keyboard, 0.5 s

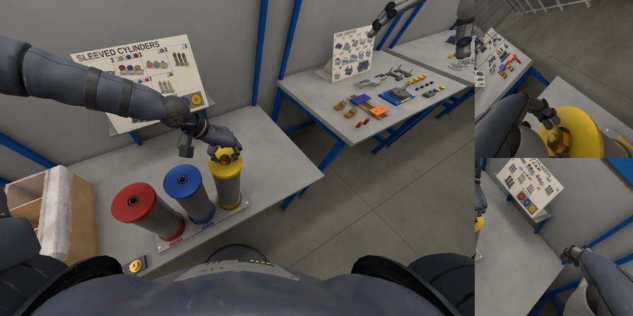R 359 137 380, 0 100 -1, -70 0 71, 96, tips 15 -32 111, 21 124 112, 4 125 112, -12 126 109, -30 121 88. L -42 434 304, 0 100 0, -98 0 -21, 42, tips 15 -18 124, 23 -75 126, 6 -75 125, -10 -40 66, -21 -39 59. Base. Head 0 55. Camera 1505, 0 82 57, 100 0 0

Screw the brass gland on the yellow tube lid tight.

L> q1 x1
